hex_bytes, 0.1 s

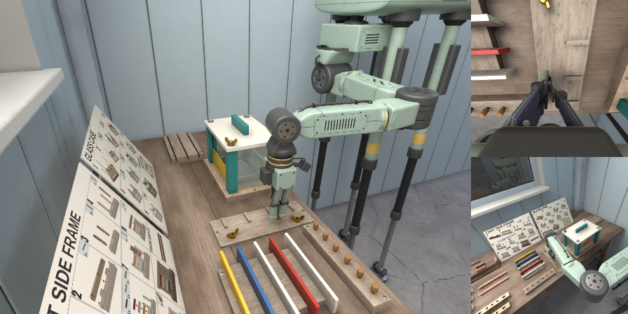R 106 477 617, 0 100 0, -31 0 95, 3. Base. Camera 1252, 0 45 89, 100 1 0

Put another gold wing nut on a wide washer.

7EC8506DB808806856FFF800800800
